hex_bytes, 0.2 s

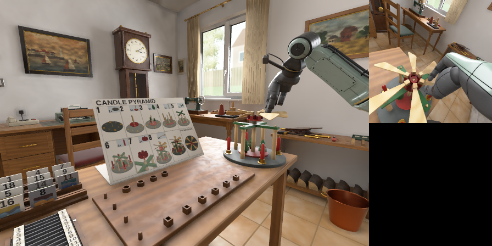R 355 62 725, -23 97 9, 34 -1 94, 7, tips 19 38 149, 21 75 150, 8 53 89, -13 48 80. Camera 273, 0 16 99, 100 1 0

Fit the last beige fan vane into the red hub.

81C80178B800800800DD58007DF8007FD8327F9800800800800800800
